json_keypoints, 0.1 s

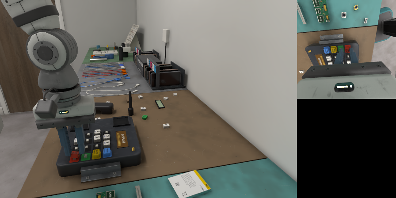R 366 -117 62, 1 0 -100, -97 23 -1, 19. Base. Camera 370 -506 339, 39 83 -40, 90 -43 0
{"arm": {"points": [365.3, -116.9, 182.0, 385.4, -121.9, 62.2, 347.5, -112.9, 61.8]}, "base": [0.0, 0.0, 0.000]}

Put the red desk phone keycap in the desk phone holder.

{"arm": {"points": [375.2, -119.3, 178.5, 395.4, -124.4, 58.7, 357.4, -115.4, 58.3]}, "base": [0.1, 0.0, 0.000]}
